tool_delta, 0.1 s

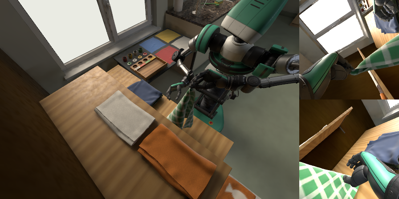R 119 759 548, -21 21 -96, -98 -1 21, 32, tips 15 23 124, 21 70 125, 4 70 125, -12 70 121, -28 72 109. L 168 476 399, -92 16 -35, 36 5 -93, 0, tips 13 -53 121, 22 -53 127, 3 -50 128, -12 -47 122, -28 -49 109. Base. Camera 949, -5 81 58, 100 6 0

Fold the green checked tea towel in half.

R499500499500500500501t500500500i500500500m500501500l500500500 L500499500t508469478i496528486m502516490r500500500l500499500 B500500500
